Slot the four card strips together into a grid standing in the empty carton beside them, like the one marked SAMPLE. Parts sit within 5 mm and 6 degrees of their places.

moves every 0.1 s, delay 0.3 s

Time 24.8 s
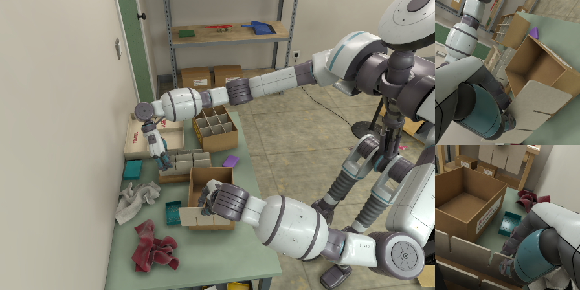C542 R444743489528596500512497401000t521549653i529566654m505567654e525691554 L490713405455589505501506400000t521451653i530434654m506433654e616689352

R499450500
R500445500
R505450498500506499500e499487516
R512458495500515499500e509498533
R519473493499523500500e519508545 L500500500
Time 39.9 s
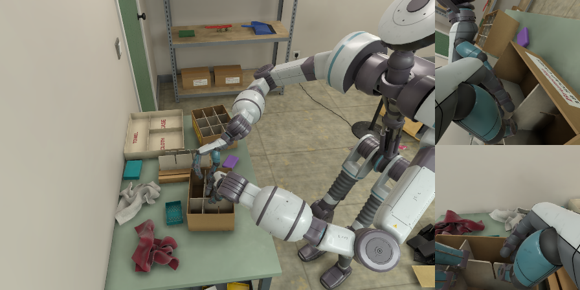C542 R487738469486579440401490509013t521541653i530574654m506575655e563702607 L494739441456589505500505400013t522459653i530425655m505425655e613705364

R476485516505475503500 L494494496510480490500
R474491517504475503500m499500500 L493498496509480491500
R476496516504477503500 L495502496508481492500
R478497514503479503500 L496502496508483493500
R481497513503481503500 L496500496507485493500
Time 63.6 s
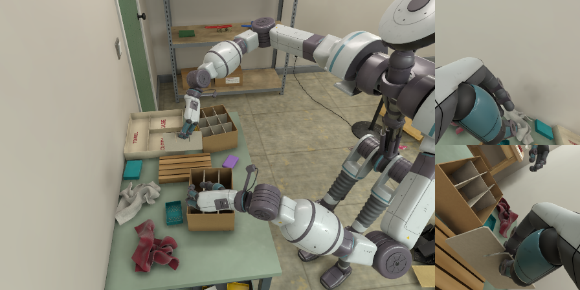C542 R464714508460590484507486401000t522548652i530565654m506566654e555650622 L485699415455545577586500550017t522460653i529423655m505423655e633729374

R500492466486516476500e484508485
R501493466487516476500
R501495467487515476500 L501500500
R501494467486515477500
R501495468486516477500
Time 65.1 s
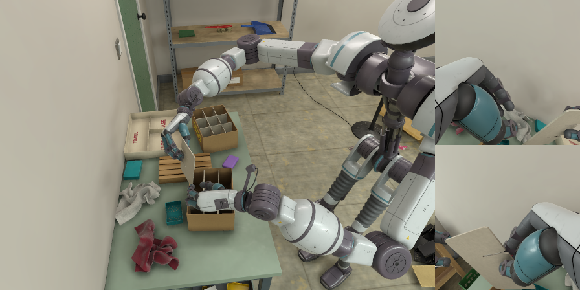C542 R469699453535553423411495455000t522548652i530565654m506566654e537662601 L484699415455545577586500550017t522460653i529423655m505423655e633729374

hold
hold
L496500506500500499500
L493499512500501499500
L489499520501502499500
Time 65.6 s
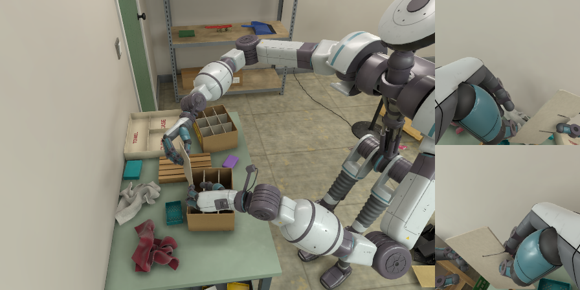C542 R470698450535546419408500461000t522548652i530565654m506566654e537662600 L484699415455545577586500550017t522460653i529423655m505423655e633729374

L487499523
Rt503521492 L488500524500500499500
L491500521e489494502
L494500516e493491494
L496499509500500500500e496491493
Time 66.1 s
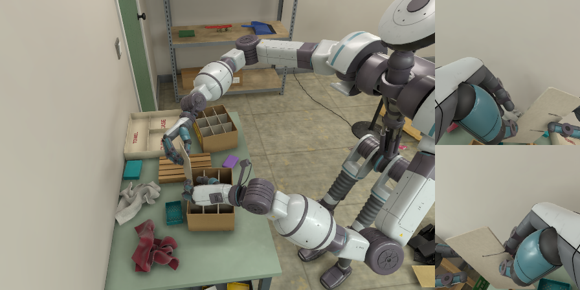C542 R470698450535547419408500461000t522548652i530565654m506566654e537662600 L480699424458545579587498549017t522460653i529423655m505423655e626729379

Le498496497
L499500501
hold
hold
hold
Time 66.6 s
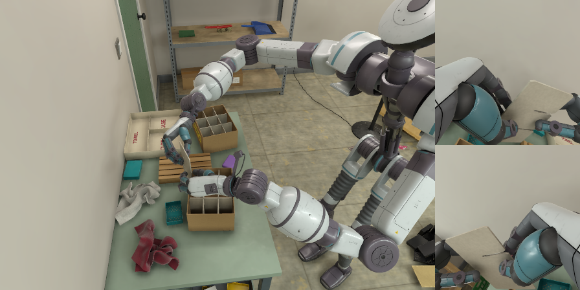C542 R470698450535547419408500461000t522548652i530565654m506566654e537662600 L477698430458546578587497549017t522460653i529423655m505423655e624725377

hold
Lt500496500i500504500m500504500
Lt500495500i500505500m500506500
Li500505500
Lt499495500i500506500m500506500
Lt499496500i500506500m500506500
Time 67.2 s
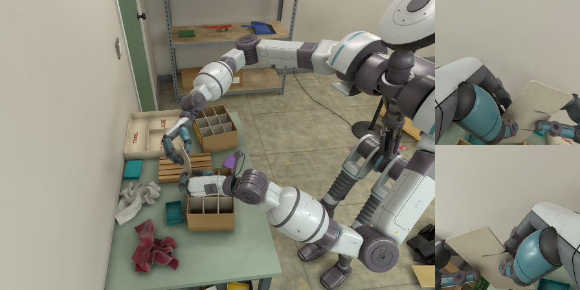C542 R470698450535547419408500461000t522548652i530565654m506566654e537662600 L477699430458546578587497549014t522459653i529425655m505425655e624726377

Lt500496500i500506500m500506500
Li500505500m500502500
Lt501492497i500505498m501503498
Lt502483493i500510495m501505496
Lt503476490i500513493m501508495
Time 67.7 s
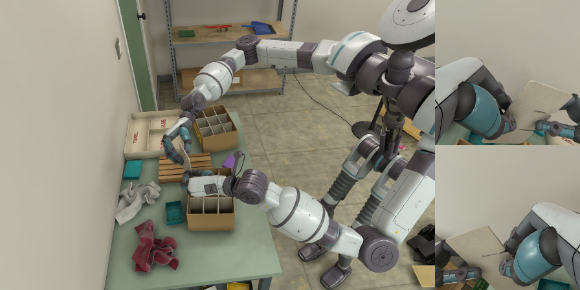C542 R470698450535547419408500461000t522548652i530566654m506566654e537662600 L477699430458546578587497549000t521454654i529433655m505433656e624726377

hold
L500500500t502478492
Lt502479492
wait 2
Rt502511496i500493497m500496498
Rt500501500i500499500m500499500
Rt500499500i500501500m500501500
hold
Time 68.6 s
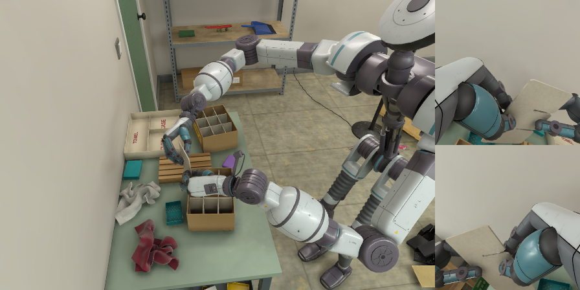C542 R470698450535547419408500461000t522548652i530566654m506566654e537662600 L477699430458546578587497549000t522451652i531434654m506433654e624726377

Rt500500499i500501500m500501500
Rt500499500i500501500m500501500
Rt500495500i500505500m500506500
Rt500494501i500507500m500507500
hold
Rt500499500
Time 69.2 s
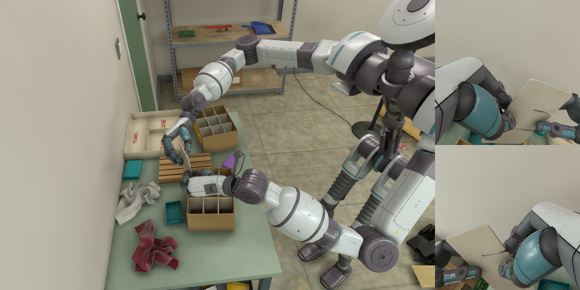C542 R470698450535547419408500461002t522545652i530568655m506568654e537662600 L477699430458546578587497549000t522451652i531434654m506433654e624726377

R499500503
R497500507
R493500516 L501500498
R489500526 L502500495
R486500534 L506501492497503502500
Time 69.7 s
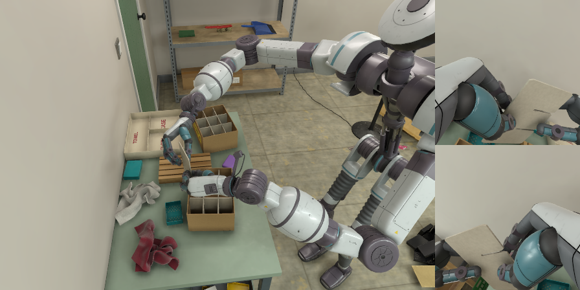C542 R469698451535547419408500461013t522541653i530575655m506574654e537662601 L477699430458546578587497549000t522451652i531434654m506433654e624726377

R486498538 L510503490492509506500
R489497539 L511505494486514509500
R492495540e514492517 L509506505482518512500
R494495541e515488518 L506506514480521513500
R494494543 L505507518480522514500
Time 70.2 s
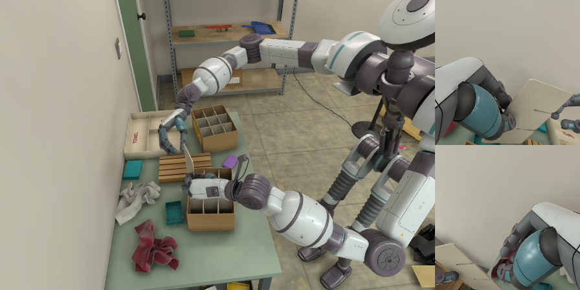C542 R463697468534547418408500461013t522541653i530575655m506574654e543663608 L481700427463552577592509538000t522451652i531434654m506433654e627723370

R496494541 L506506519480522514500
R497493538 L506507519480521514500
R497494531 L506506519480521514500
R498496521 L507507519479521513500
R499499511 L507507519479521513500
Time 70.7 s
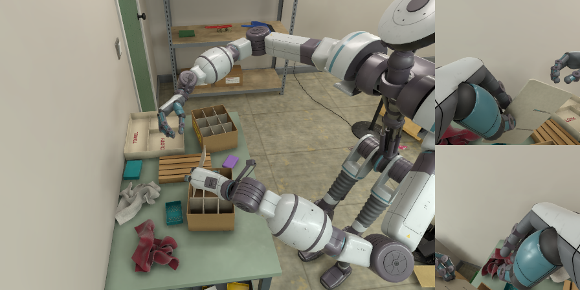C542 R460694490535546418408500461013t522541653i530575655m506574654e551656617 L484704435475571565592539494000t522451652i531434654m506433654e624713363

L506507519480522514500
L507507519480522514500
L507506519480521513500
R500499500 L508506519479521513500
L508507519479521514500
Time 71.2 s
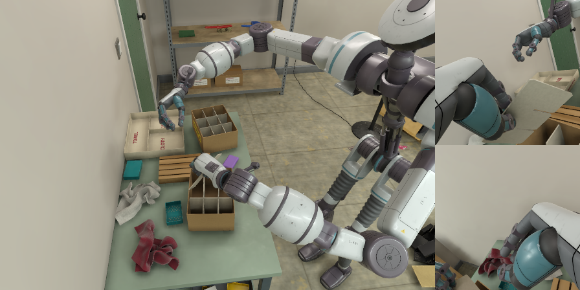C542 R459693496535546419408500461013t522541653i530575655m506574654e553655619 L487709444476587544569547445000t522451652i531434654m506433654e616707364

L508507520480521514500
L508508520480521513500
L508508518480521513500
L508508517481520512500
L507507514484516510500e488485502
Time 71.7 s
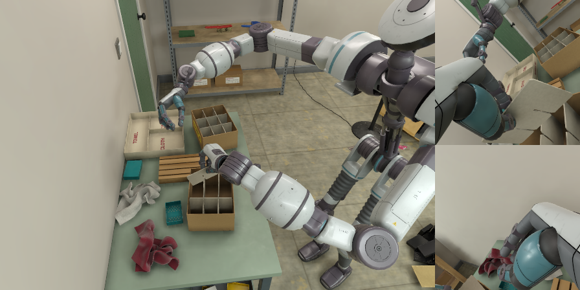C542 R459693496535546419408500461013t522541653i530575655m506574654e553655619 L491713454465592520530531410000t522451652i531434654m506433654e609700366

L505505510488511507500
L503503505493506504500
L501502502
L500500500500501500500
hold
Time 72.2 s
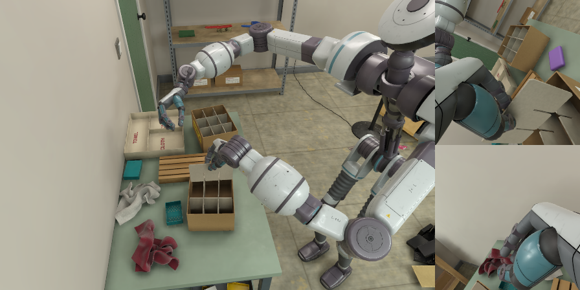C542 R459693496535546419408500461013t522541653i530575655m506574654e553655619 L493716460453588506503508400000t522451652i531434654m506433654e604694367

Lt503479492i499514495
L499501501
L498502502500502500500
L498504502499503501500
L498506502499503501500
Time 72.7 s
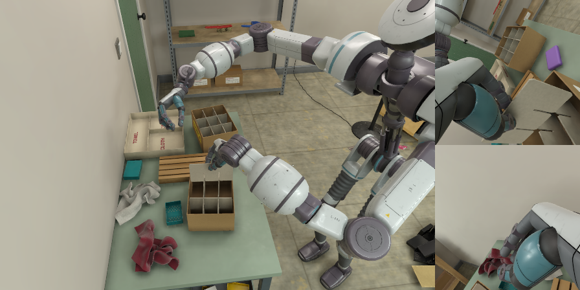C542 R459693496535546419408500461013t522541653i530575655m506574654e553655619 L493716460454588506502508400000t522451653i531434654m506433654e603694367

L499508502
L500508501
L500508500
L500508500
L500510500
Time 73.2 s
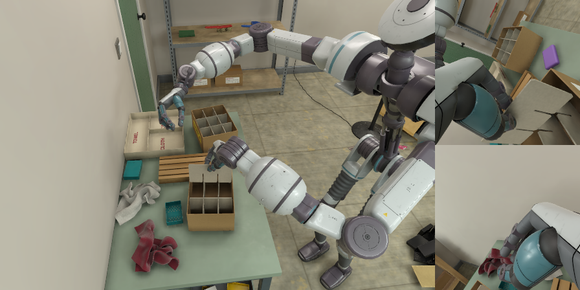C542 R459693496535546419408500461013t522541653i530575655m506574654e553655619 L493719461453588507498507400000t522451653i531434654m506433654e603696368

L500512500
L501514500
L501516500
L500515500
L499513500
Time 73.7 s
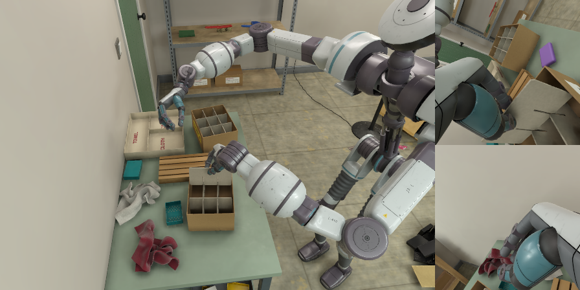C542 R459693496535546419408500461013t522541653i530575655m506574654e553655619 L493725461453588507498507400000t522451653i531434655m506433654e604698369

L499509500
hold
L500501500
hold
hold
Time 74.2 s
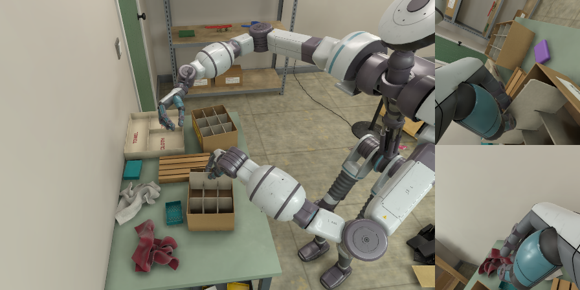C542 R459693496535546419408500461013t522541653i530575655m506574654e553655619 L493730461453588507498507400000t522451653i531434655m506433654e605701370

L499502500500500499500
L499504500
L498507501500500499500
L499508500500499499500
L499509500t503478492i498514494m500507497
L500510500
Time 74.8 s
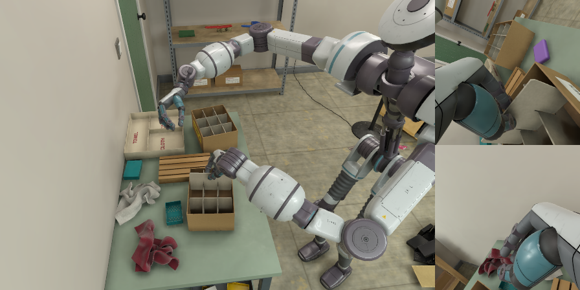C542 R459693496535546419408500461013t522541653i530575655m506574654e553655619 L492732461454589507498507400000t522451653i531434655m506433654e605701371

L500513500
L500517500
L500519500
L500519500
L500516500e502504501
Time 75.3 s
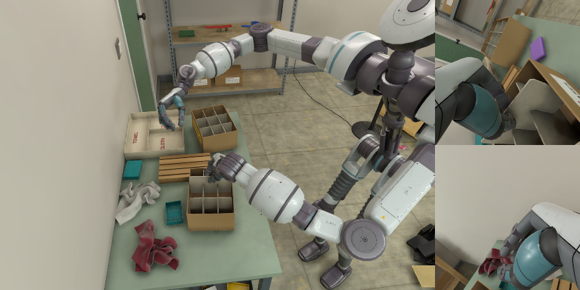C542 R459693496535546419408500461013t522541653i530575655m506574654e553655619 L492738461454589507499507400000t522451653i530434654m505433654e606704372

L500512500
L500508500
L500506500
hold
hold
